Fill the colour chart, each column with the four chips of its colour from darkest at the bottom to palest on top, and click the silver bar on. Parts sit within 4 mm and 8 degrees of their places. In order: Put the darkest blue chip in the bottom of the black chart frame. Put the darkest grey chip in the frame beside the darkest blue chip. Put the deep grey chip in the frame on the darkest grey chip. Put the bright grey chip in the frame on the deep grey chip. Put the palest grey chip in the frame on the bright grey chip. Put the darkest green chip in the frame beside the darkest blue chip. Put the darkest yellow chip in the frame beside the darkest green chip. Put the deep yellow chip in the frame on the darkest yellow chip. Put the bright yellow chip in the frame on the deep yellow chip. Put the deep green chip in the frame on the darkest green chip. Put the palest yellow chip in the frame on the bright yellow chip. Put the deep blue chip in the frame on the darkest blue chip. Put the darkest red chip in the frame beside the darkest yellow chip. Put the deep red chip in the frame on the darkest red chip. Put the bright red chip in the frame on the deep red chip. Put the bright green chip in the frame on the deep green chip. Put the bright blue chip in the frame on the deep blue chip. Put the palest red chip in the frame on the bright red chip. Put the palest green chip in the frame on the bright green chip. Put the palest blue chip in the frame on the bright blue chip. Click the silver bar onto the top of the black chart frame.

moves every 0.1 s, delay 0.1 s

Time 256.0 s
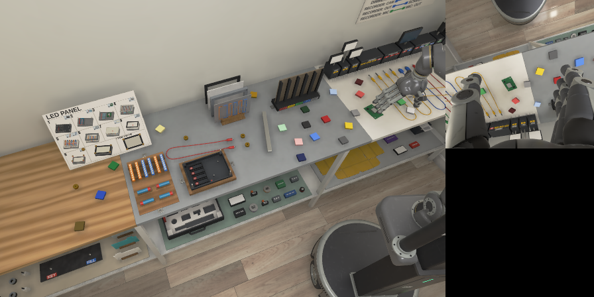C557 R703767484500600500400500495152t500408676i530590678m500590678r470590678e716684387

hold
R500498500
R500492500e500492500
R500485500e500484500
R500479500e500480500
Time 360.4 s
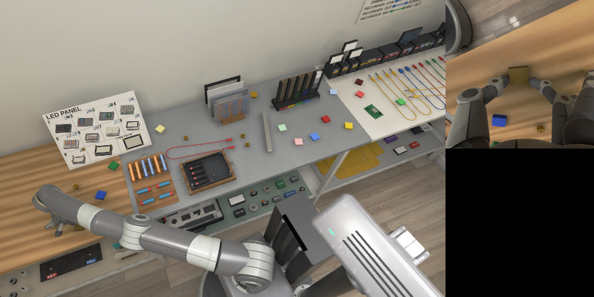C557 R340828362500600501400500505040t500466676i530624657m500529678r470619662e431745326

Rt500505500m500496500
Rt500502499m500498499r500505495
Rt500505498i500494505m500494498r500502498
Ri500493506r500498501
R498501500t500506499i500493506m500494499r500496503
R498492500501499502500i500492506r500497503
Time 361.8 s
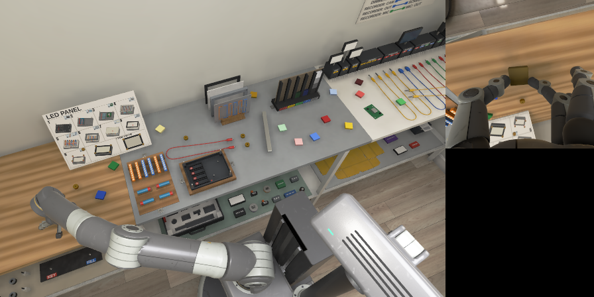C557 R340805360479596516403481484036t500468676i530605671m500527678r470610668e437708304

R505464482510489509500
R505468476511489510500i500499501r500500499
R506473471511489510500
R507480467510489510500
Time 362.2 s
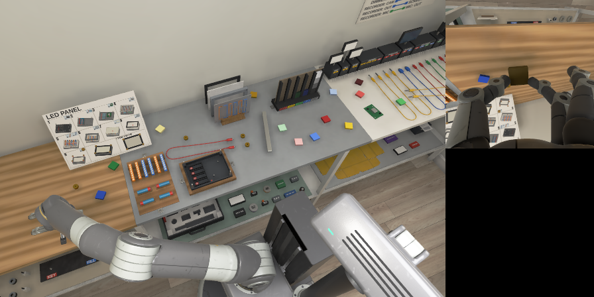C557 R342789352460588525412471463036t500468676i530601673m500527678r470604673e450689293

R507487464510489510500r500496502
R507492461511489510500
R507493460511489510500
R507489463510489510500
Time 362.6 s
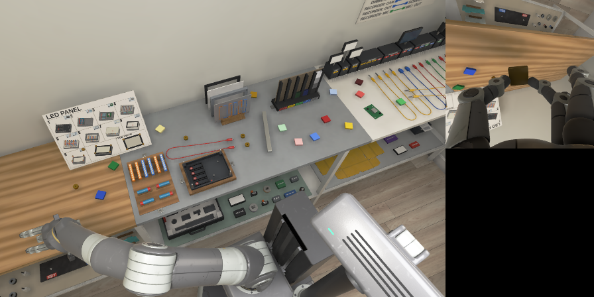C557 R345782336442576529425465444036t500468676i530600674m500527678r470602673e462678284

R507481468510489510500
R505474474511489510500
R504468481511488510500
R503464488510488510500
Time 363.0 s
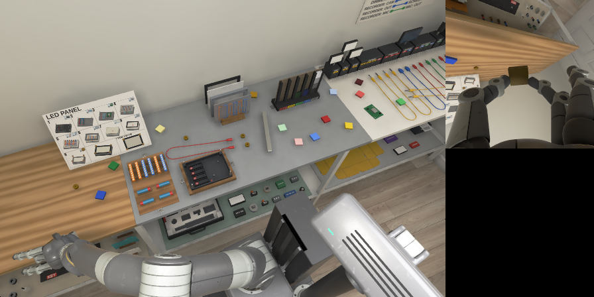C557 R347774322426561529442465426036t500468676i530600674m500527678r470600674e473671277

R502462494510489510500e522483516
R501464496509490510500e518485517
R500469498508491509500
R500475500506493506500
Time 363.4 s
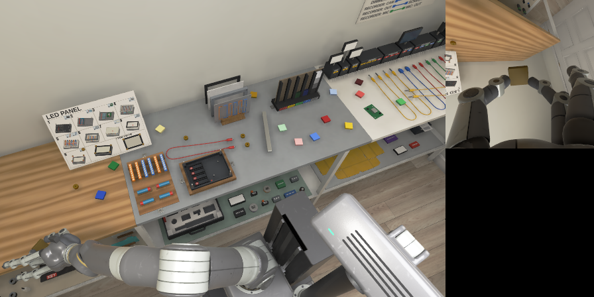C557 R348757318414545523461470413036t500468676i530600674m500527678r470600674e482664283

R500481501504495504500
R501489500502497503500
R500496500
hold
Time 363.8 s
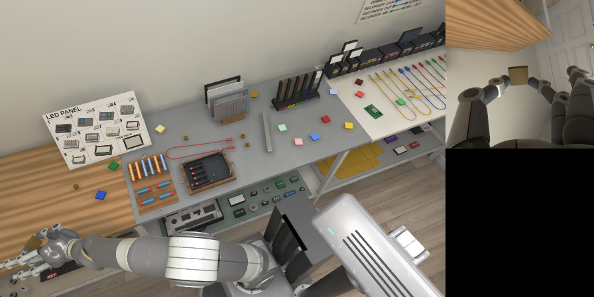C557 R348749318409537518470473408036t500468676i530600674m500527678r470600674e486661287

hold
hold
B498500500
B491500499
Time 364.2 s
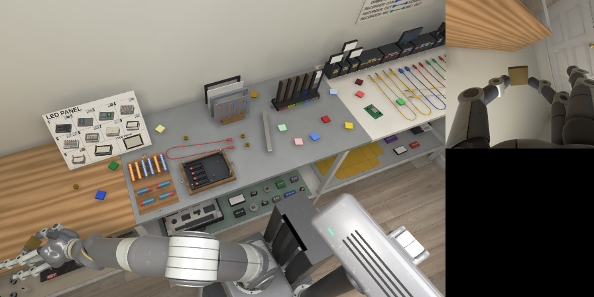C557 R348748318409537518471473408036t500468676i530600674m500527678r470600674e486661287

B481500499
B471500499
B463500498
B456500498
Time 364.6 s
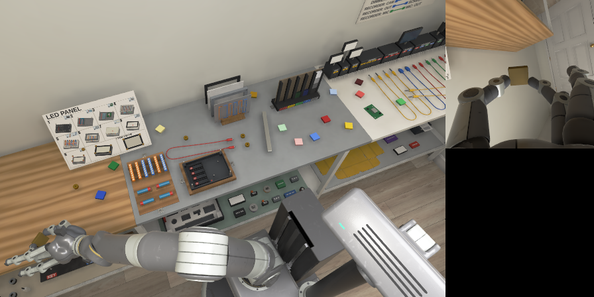C557 R355749321409537519470473408036t500468676i530600674m500527678r470600674e493661290

B449500497
B443500497
B438500497
R501499500 B435500496
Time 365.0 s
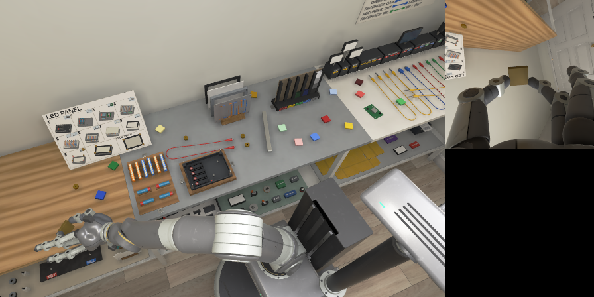C557 R375749332409537519470473409036t500468676i530600674m500527678r470600674e513661300

B433500496
B432500496
B433500496
B435500496
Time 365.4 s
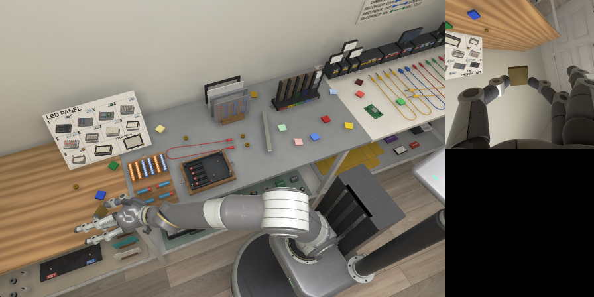C557 R402748347409537520469473409036t500468676i530600674m500527678r470600674e539661313

B438500497
B443500497
B449500497
B456500497
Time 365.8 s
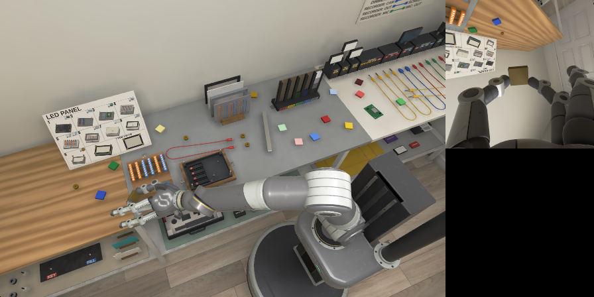C557 R427748360409537521468473409036t500468676i530600674m500527678r470600674e564661325

B464500498
B472500499
B481500499
B491500500
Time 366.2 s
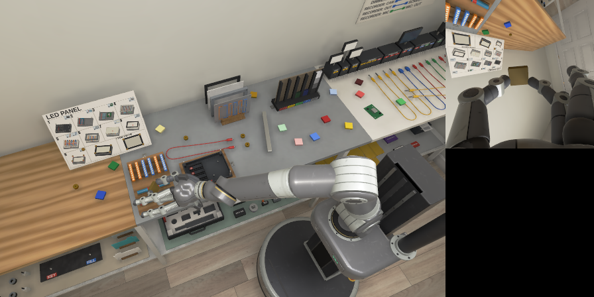C557 R442748368410537521467473409036t500468676i530600674m500527678r470600674e579661332

B498500498
B500500493
B500500485
B500500477
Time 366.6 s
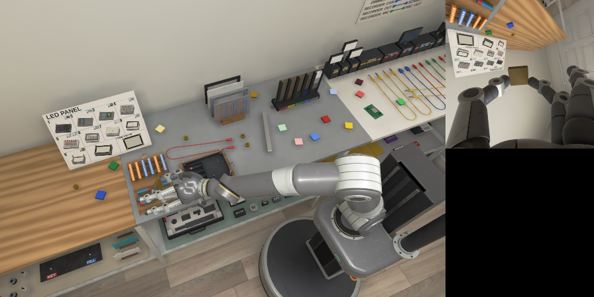C557 R444749371410537523466473410036t500468676i530600674m500527678r470600674e581661334

R500500502 B500500469
B500500462
B500500455
B500500448
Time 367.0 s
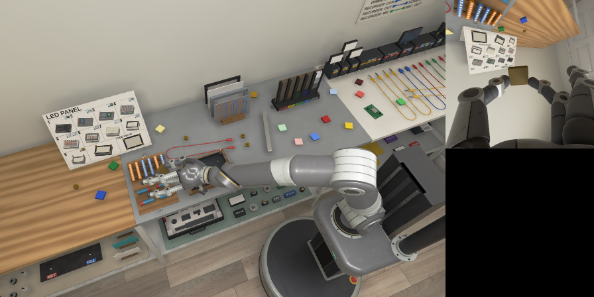C557 R447749389412537531458473413036t500468676i530600674m500527678r470600674e579661339

R501500501 B500500442
B500500437
B500500433
B500500429
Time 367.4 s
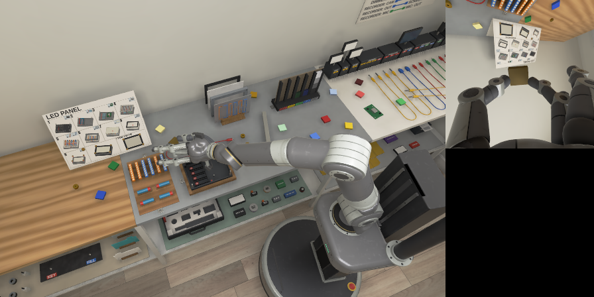C557 R456749421419537546444473422036t500468676i530600674m500527678r470600674e578661349

B500500425
B500500422
B500500420
B500500419
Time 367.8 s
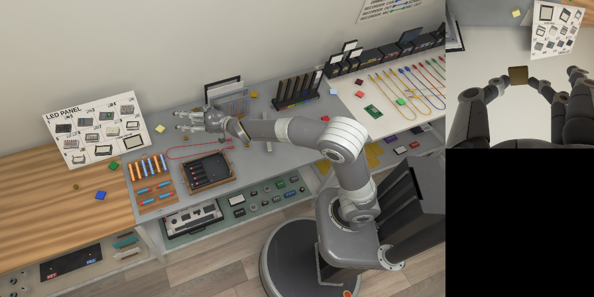C557 R476749460432537563427473437036t500468676i530600674m500527678r470600674e578661362

B500500418
B500500418
R501499501 B500500419
B500500421
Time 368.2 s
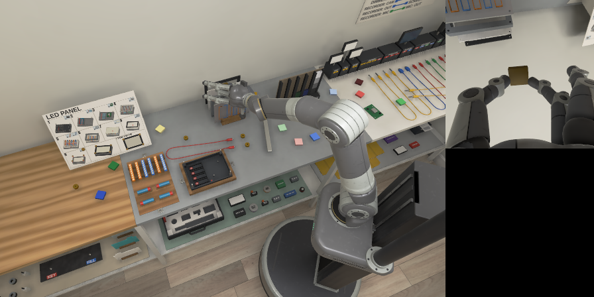C557 R508749497449537578414473457036t500468676i530600674m500527678r470600674e582661376

R500500500 B500500423
B500500427
B500500431
B500500435
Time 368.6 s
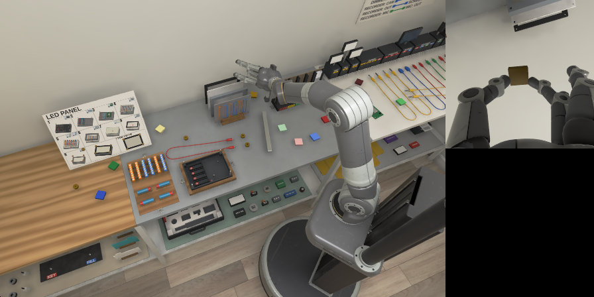C557 R545749523469537588406473478036t500468676i530600674m500527678r470600674e589661388

R500500499 B500500440
R499500499 B500500445
B500500452
B500500459
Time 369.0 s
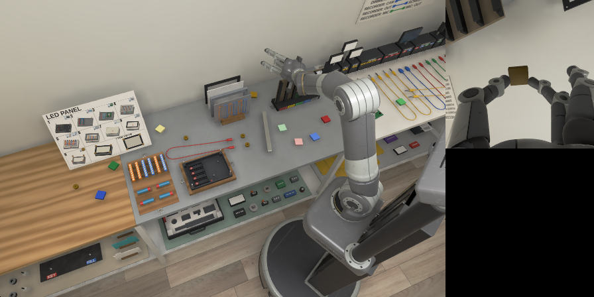C557 R578749537486537592404473496036t500468676i530600674m500527678r470600674e596661396

B500500466
R499499500 B499500473
B499500480
R499499499 B500500488
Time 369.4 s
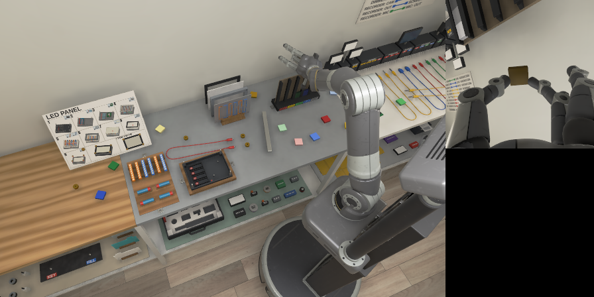C557 R598749542496537593404473507036t500468676i530600674m500527678r470600674e601661400

R499500499
hold
R500500500
hold
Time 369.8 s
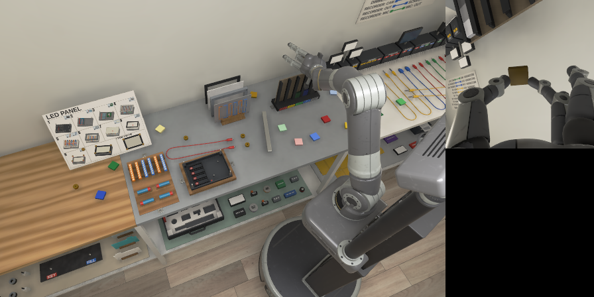C557 R602748542498537593404473509036t500468676i530600674m500527678r470600674e601661401

hold
hold
hold
B505500500
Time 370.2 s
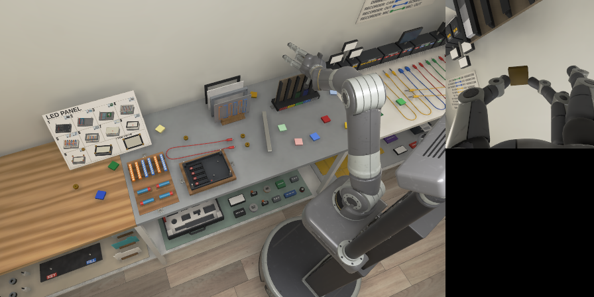C557 R602748542498537593404473509036t500468676i530600674m500527678r470600674e601661401

B517500500
B529500500
B533500500
B525500500
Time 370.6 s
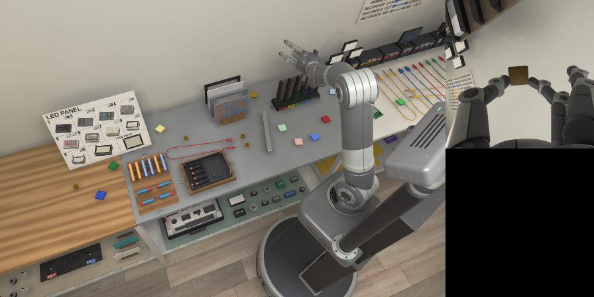C557 R596749549498537593404473509036t500468676i530600674m500527678r470600674e597661406

hold
hold
hold
hold
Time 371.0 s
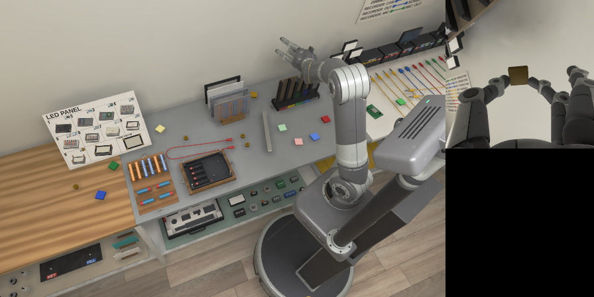C557 R594748552498537593404473509036t500468676i530600674m500527678r470600674e593661411

R499495501
R501488497501499500500
R504487490504497498500
R505491484507495497500
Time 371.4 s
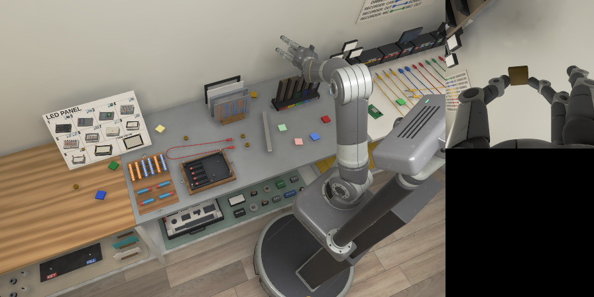C557 R594745552497536593404473507036t500468676i530600674m500527678r470600674e594660410

R507503477509493496500
R508515473511491495500
R506524474512490495500
R505528476512490495500
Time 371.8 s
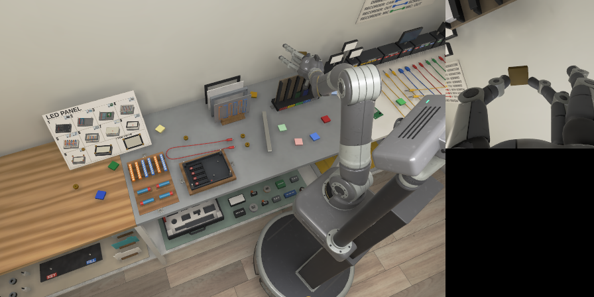C557 R597747541488522597402480493036t500468676i530600674m500527678r470600674e599658408

R504531479512490494500e494518538
R504533483512490494500e501524548
R504534489511491495500e509528553
R501533496511491496500e511533553
